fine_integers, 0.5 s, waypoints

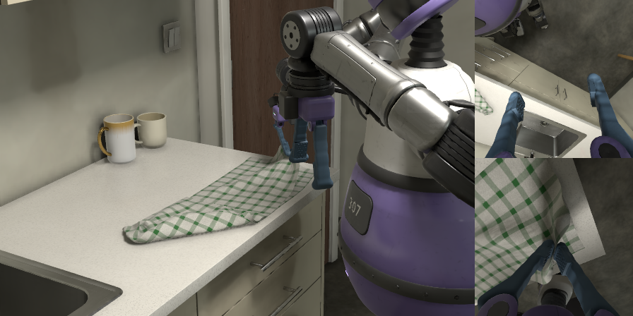R 130 -548 63, 0 0 -100, -100 -3 0, 2. L 340 232 328, 0 0 -100, 0 100 0, 100. Camera 698 1293 763, -21 -91 -35, -97 23 -2
12970,-54826,6321,22538,-21833,-41,230,34039,23159,32824,-5,-31411,6,10000

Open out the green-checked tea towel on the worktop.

21287,-62616,15759,15673,-27224,22,522,34038,23162,32812,-4,-31411,7,10000
